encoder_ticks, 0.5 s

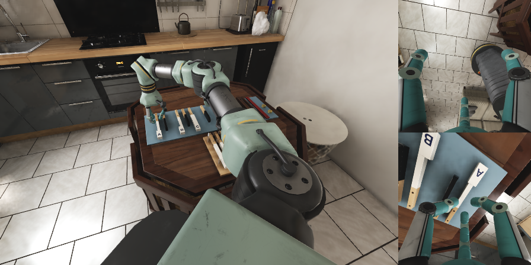R joints 93 48 -99 58 -116 102 106, 587 -453 825, -1 1 -100, 62 79 0, 27, tips 0 -22 147, 19 11 147, -18 10 146. L joints 122 24 -99 78 -106 124 -80, 524 137 1080, 0 0 -100, 0 -100 0, 142, tips 0 82 147, 71 -41 147, -71 -41 147. Torso joints 255. Base. Head -56 43. Camera 74 -70 1296, 41 -61 -68, -83 -56 0
3103,2599,918,2712,726,3213,3250,27,0,-22,147,19,11,147,-18,10,146,3434,2326,918,2937,841,3461,1141,142,0,82,147,71,-41,147,-71,-41,147,255,0,0,2048,1411,2536

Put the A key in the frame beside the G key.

3076,2587,927,2692,729,3184,3258,27,0,-22,147,19,11,147,-18,10,146,3434,2326,918,2937,841,3461,1141,142,0,82,147,71,-41,147,-71,-41,147,255,0,0,2048,1411,2536
